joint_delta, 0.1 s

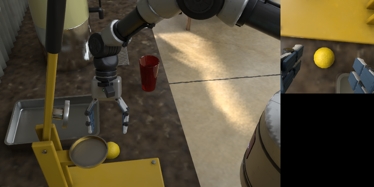R joints -13 68 67 27 59 -130, 546 223 108, -26 33 -91, 80 60 0, 92. Torso joints 261. Camera 114 618 787, 45 -58 -68, -79 -61 0

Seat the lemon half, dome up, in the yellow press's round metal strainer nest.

R491550436473534443500
